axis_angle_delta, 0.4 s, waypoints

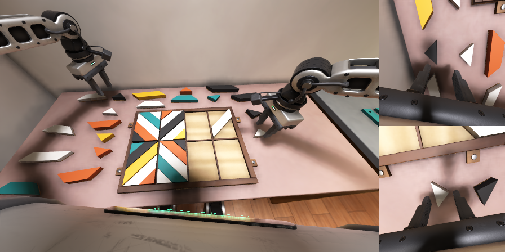R 383 -243 41, 1 0 -100, 98 20 1, 45. L 510 382 81, 0 -1 -100, -98 19 0, 45. Base. Head 4 55. Camera 112 5 415, 57 4 -82, 7 -100 0

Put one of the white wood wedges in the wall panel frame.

right position: 0.0 0.0 0.0; rotation: -0.74 0.57 0.35 0.6
left position: 1.8 9.1 -2.4; rotation: 0.02 -0.01 1.00 21.6
base: 0.0 0.0 0.0
head: -0.3 -0.8
